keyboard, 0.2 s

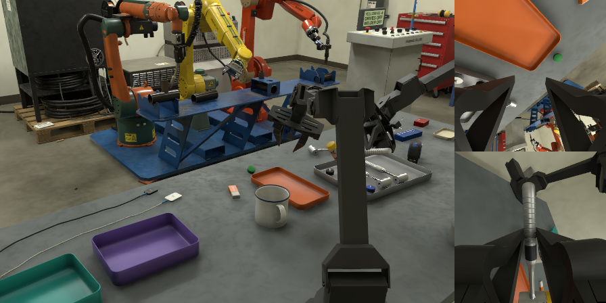R 360 407 979, -47 32 -82, -53 -85 -3, 15. L 177 453 1123, -11 89 45, -91 -27 32, 41. Camera 582, 0 39 92, 100 -1 0

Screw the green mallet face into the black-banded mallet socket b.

R> a16 r7 w27 k7 e8 l9 x10 L> a41 f29 w22 i3 q17 l8
